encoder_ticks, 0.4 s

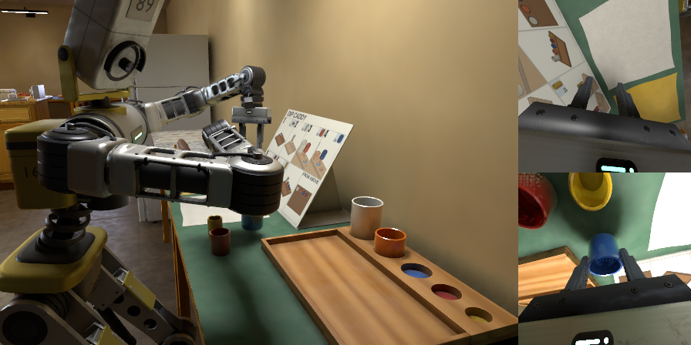R joints 83 16 -85 121 64 -98 93, 365 12 63, 37 6 -93, -16 99 0, 52. L joints 98 63 -77 109 -74 105 -66, 387 269 172, -4 -10 -99, -90 43 0, 41. Torso joints 307. Base. Camera 283 -836 399, 11 96 -27, 99 -12 0
2993,2226,1083,3419,2772,937,3101,52,3169,2768,1171,3292,1211,3246,1300,41,307,0,0,2048

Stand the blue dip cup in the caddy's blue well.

3034,2327,1115,3334,2818,937,3075,42,3170,2770,1163,3295,1209,3239,1299,41,310,0,0,2048
